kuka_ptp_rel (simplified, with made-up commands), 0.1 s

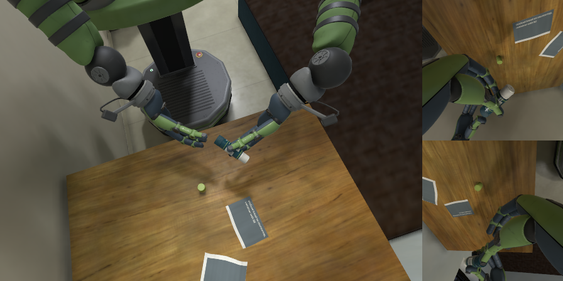R joints -19 46 -10 108 107 12 39, 718 16 226, 69 70 -19, -14 -14 -98, 40, tips 15 13 147, 23 68 144, 6 68 144. L joints 41 79 71 76 137 -54 -53, 769 82 236, 27 -96 1, 18 6 98, 20, tips 15 -26 147, 24 -61 144, 6 -61 144. Torso joints 516. Camera 934 27 720, -38 2 -93, 30 95 -10

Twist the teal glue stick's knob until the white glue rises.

R: PTP_REL {A1 -0.49, A2 -0.63, A3 0.00, A4 0.06, A5 -7.87, A6 0.44, A7 12.38}
R: GRIP(40.4)
L: GRIP(5.0)
